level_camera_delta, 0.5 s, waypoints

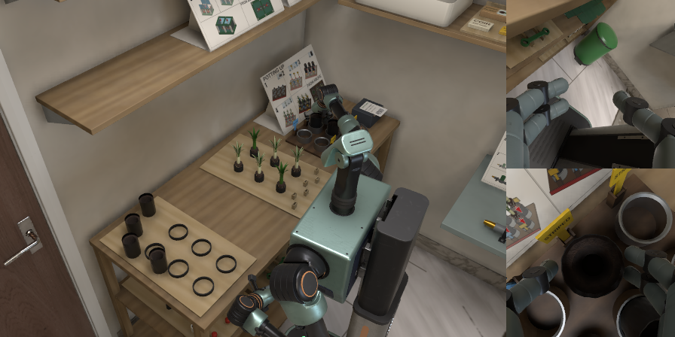R 301 1323 1833, -9 88 47, 98 -1 20, 66, tips 0 -42 146, 12 41 146, -12 41 147. L 85 1395 936, 50 53 68, 79 -60 -11, 44, tips 0 31 145, 12 -30 147, -12 -30 147. Base. Camera 1409, 0 67 74, 100 0 0

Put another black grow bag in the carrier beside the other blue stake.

R488444497501499501509t500495500i500504500m500505500 L500500500500500500501t500500500i500499500m500499500 B500500500
